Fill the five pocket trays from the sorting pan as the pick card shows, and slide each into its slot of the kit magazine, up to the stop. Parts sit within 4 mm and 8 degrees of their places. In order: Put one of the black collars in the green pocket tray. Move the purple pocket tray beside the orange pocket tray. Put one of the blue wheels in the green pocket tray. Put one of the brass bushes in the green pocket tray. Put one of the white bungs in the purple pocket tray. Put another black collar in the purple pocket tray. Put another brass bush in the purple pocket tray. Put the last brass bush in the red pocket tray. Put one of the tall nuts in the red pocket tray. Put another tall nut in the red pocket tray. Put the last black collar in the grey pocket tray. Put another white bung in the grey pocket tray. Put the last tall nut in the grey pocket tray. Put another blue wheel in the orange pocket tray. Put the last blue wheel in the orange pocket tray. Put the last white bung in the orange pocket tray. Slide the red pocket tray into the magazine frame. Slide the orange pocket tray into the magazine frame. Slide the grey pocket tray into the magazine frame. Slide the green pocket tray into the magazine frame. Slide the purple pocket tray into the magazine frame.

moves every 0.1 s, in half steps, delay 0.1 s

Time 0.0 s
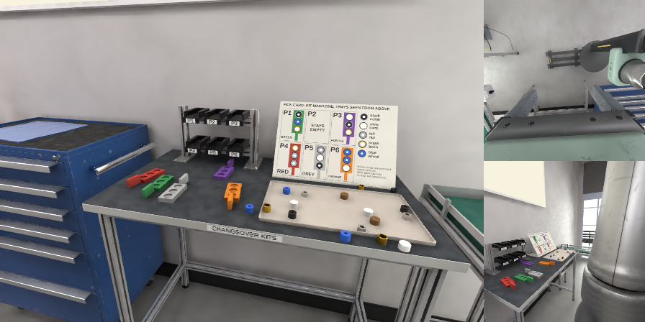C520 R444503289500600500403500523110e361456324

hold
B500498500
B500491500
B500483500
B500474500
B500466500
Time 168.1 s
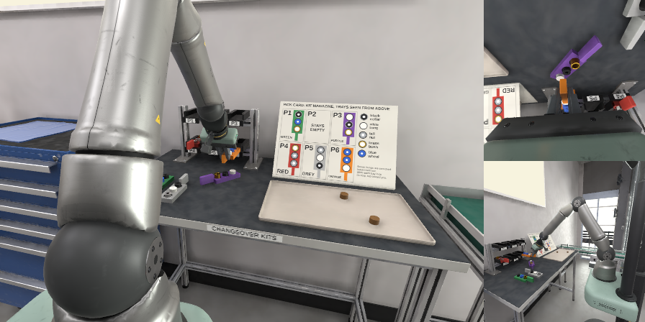C520 R489573458513582556403500523011e469469355

R513502553
R515502563
R515502569
R515502569
R516502562
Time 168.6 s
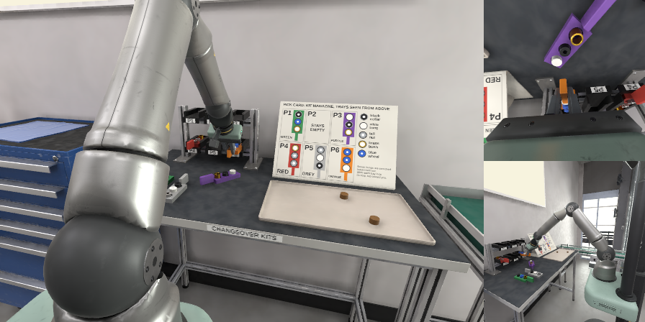C520 R492574475513582556403500523011e472476365

R512502549
R507502534
R504502520
R503502511
hold
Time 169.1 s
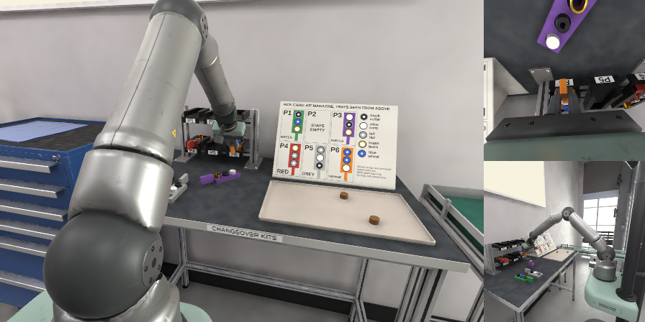C520 R495574484513582556403500523011e475483373

hold
R503502508500500500517
hold
hold
hold
R500496494
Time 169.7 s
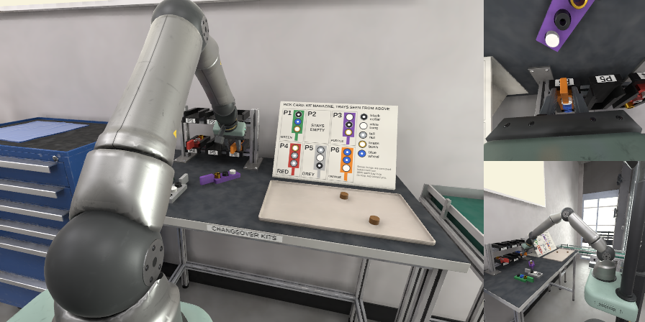C520 R495574486513582556403500523028e475484374

R495488476
R486474454497500500500
R471464437487500502500
R458466431479500505500
R450476442471500508500
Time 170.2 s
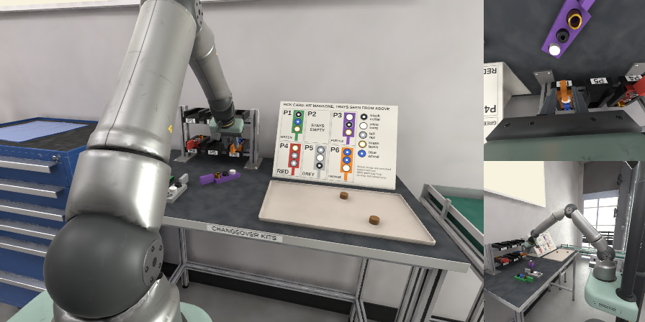C520 R491568475512585551403500523028e472475364

R450488459464500510506
R449496469459498509500
R449496469461498507500
R448494471462500508500
R448498471462500508500
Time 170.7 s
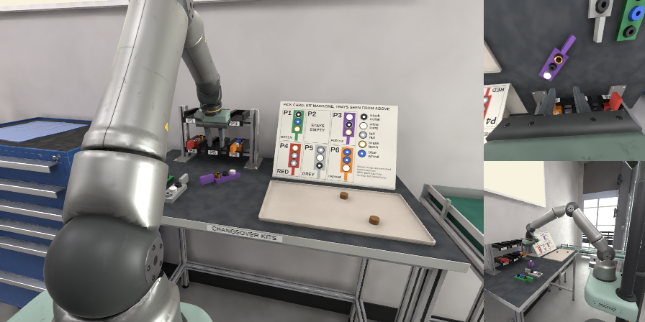C520 R478565465506597523403500522034e470477366

R451506471462500508500
R449516469464500510500
R451532471464500510500
R451546471462500508500
R449560472462500508500
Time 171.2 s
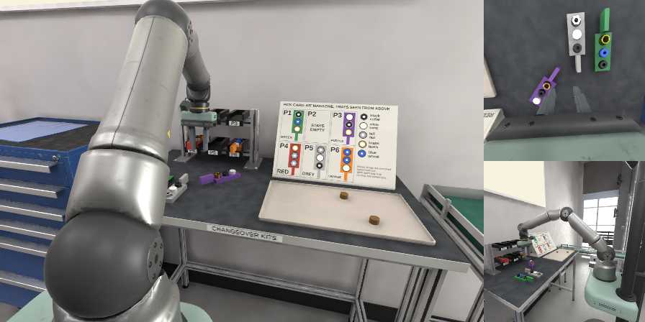C520 R464568456497599488403500522034e467486376

R452566472465500508500
R462558476472500507500
R474542484479500505500
R487522491489500503500
hold
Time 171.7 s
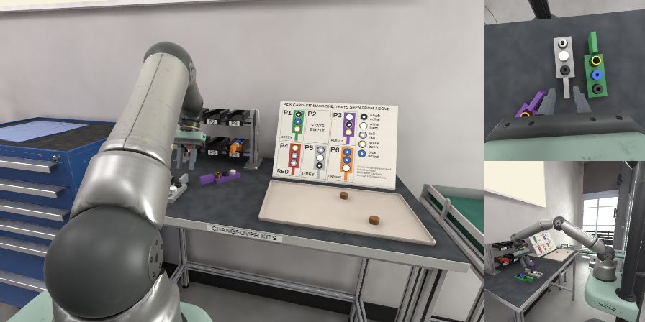C520 R453583450491591460402500522034e464501387

hold
hold
R498524496
R495544490
R497542492
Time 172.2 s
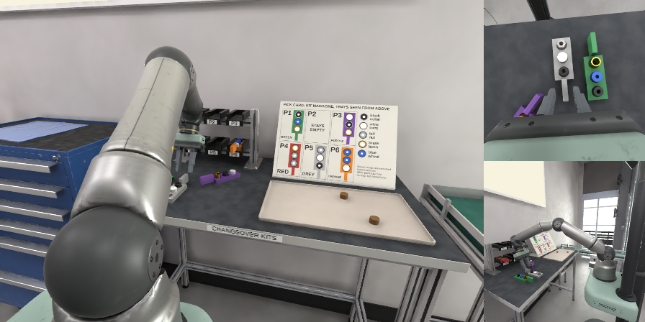C520 R453586449491591459403500522034e464502388

R498528493
R498516496
hold
R500502500
R500502500500498500466
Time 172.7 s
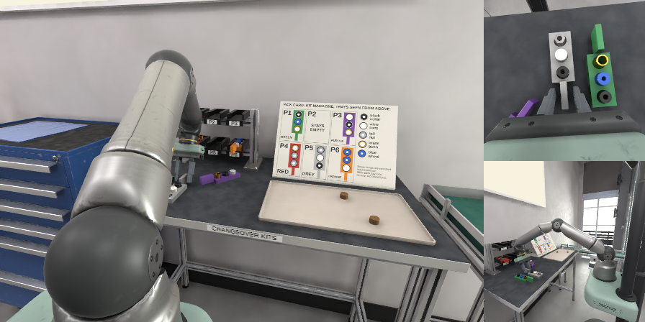C520 R452593447491591459403500522034e464503389

hold
R500500500500500500500
hold
R500496500
R500486500
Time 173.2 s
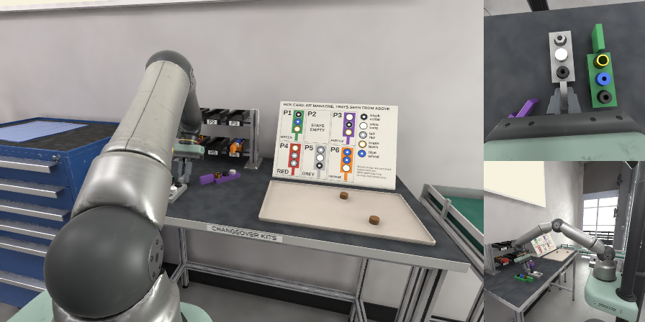C520 R452593447491591459402500522011e464504389

R501472501
R507458504500496500500
R513450509500494500500
R519454515497490500500
R520466516497488500500
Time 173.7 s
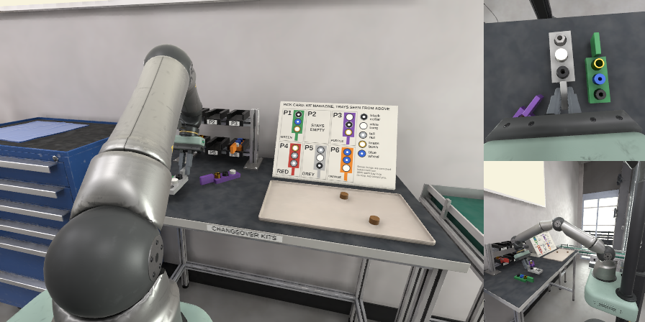C520 R453585448492591459402500519011e465501387

R515482511
hold
hold
hold
R500498500500492500500
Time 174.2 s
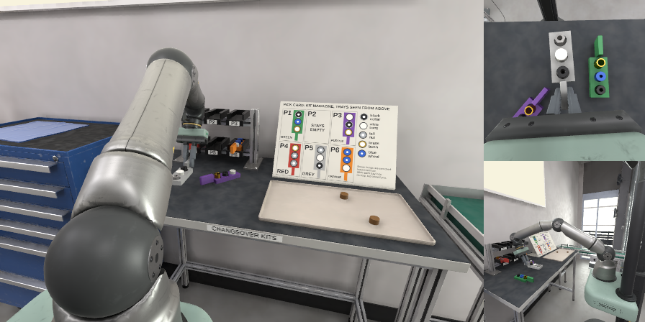C520 R456580451494590458401500514011e465503388

R500498500500484500500
R500498500500478500500
R503498500500472500500
R503498500500466500500
R503496500499464499500
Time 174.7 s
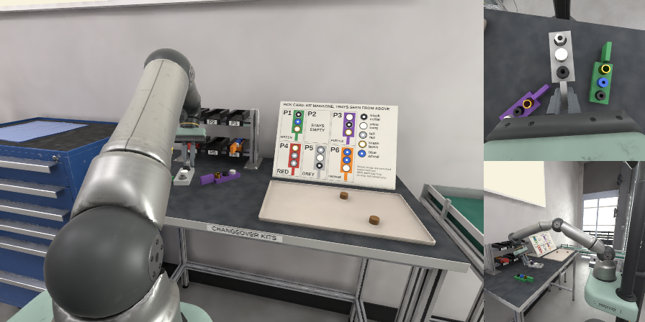C520 R457580451502591458400500494011e464503388

R503496500499464499500
R503496500500464500500
R503496500500464500500
R503496500500462500500
R503498500500462500500
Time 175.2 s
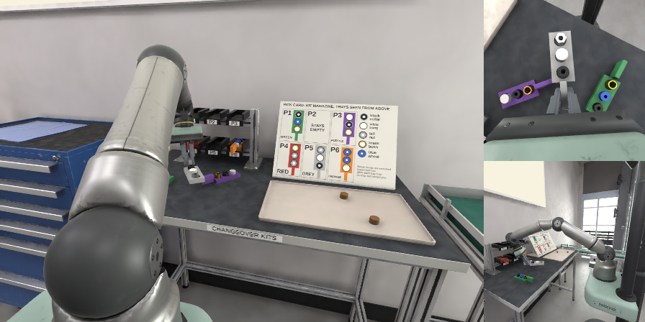C520 R458579451517591461408500460011e461501388

R503496500499464499500
R503496500499464499500
R503496500499464501500
R503496500499464501500
R504496501500464500500
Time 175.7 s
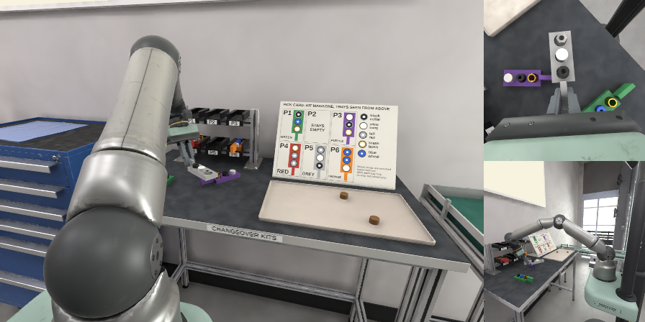C520 R459578451529591470429499430011e459497385

R503496500501464499500
R503496500500462500500
R503496500499462499500
R503496500499464499500
R503496500500464500500e511478483
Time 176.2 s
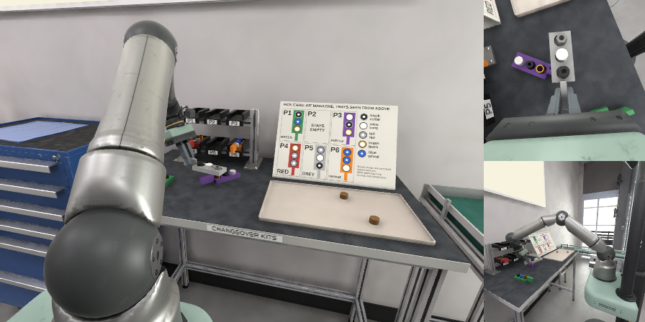C520 R460578451538591482458500409011e459492381

R503496500500464500500
R504496501500464500500
R503496500500464500500
R504496498501464499500
R503496500501464499500
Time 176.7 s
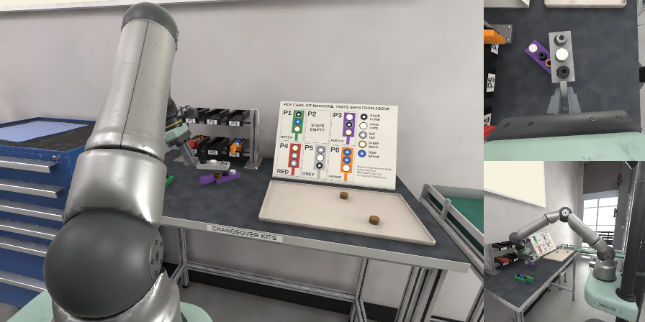C520 R461577451542591498496500400011e461484375

R501496501500462500500
R504496501500462500500
R503496500500464500500
R503496500500464500500
R506496500500464500500
